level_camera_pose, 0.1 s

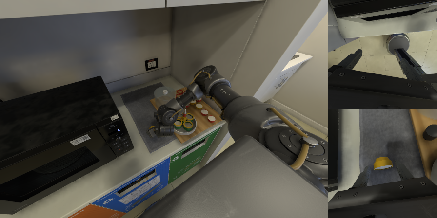R -69 641 431, -35 79 51, 83 0 56, 70. L -439 266 0, 0 100 0, 98 0 21, 110. Base. Head -32 46. Camera 1579, 0 72 69, 100 0 0
R483660358465579551583500556070 L390567250500600500598500521110 B500500500 E500500

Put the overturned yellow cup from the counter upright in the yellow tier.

R483661357459569559583501556070
